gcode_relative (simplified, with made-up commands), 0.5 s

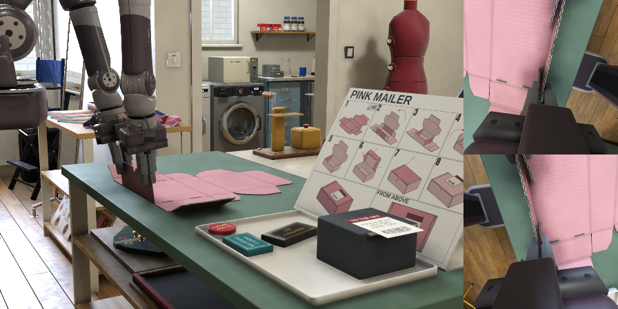R 355 -144 58, 13 15 -98, 99 4 13, 8. L 345 11 52, 17 -15 -98, -98 -9 -16, 14. Base. Camera -55 -1428 357, 43 88 -18, 90 -44 0

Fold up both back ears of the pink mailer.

T1 G91 G1 X12.3 Y0.4 Z1.1 A0.0 B-0.1 C0.0 S93.8
T2 G91 G1 X12.3 Y1.4 Z1.9 A0.1 B0.1 C0.4 S89.6
